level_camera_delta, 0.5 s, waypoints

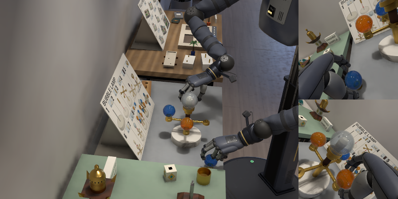R 191 918 1414, -33 94 -12, -86 -35 -37, 52, tips 15 12 124, 24 78 126, 5 79 126, -10 43 56, -22 42 51. L 267 1008 1161, -32 94 10, 94 30 17, 64, tips 15 -8 124, 24 -86 125, 6 -86 125, -10 -40 66, -21 -39 60. Camera 1864, 1 54 84, 100 -2 0

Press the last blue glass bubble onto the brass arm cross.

R499468508500498500515t500493501i500509500m501509500r500497506l500498506 L496513501500500500501t500500500i500500500m500500500r500500499l500500500
